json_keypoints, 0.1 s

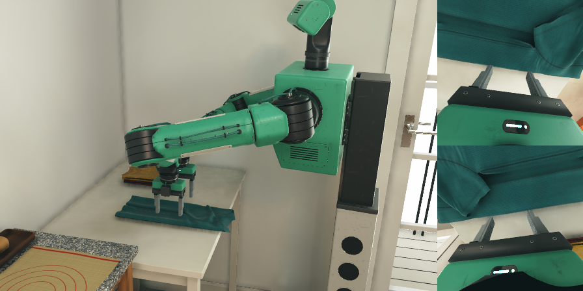R 546 -74 838, 0 -1 -100, 99 12 0, 75. L 524 79 835, 0 1 -100, -99 -12 0, 76. Base. Camera -110 1391 1586, 31 -90 -32, -94 -33 3
{"right": {"points": [545.9, -73.2, 958.0, 498.3, -79.6, 838.2, 592.9, -68.1, 837.8]}, "left": {"points": [524.2, 77.2, 955.1, 476.5, 73.1, 835.1, 571.9, 84.5, 835.2]}, "base": [0.0, 0.0, 0.000]}

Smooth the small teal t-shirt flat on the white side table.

{"right": {"points": [571.8, -69.5, 948.9, 524.8, -75.9, 828.8, 619.4, -64.4, 829.0]}, "left": {"points": [551.7, 81.0, 946.1, 504.4, 76.8, 825.8, 599.9, 88.2, 826.3]}, "base": [0.0, 0.1, 0.000]}
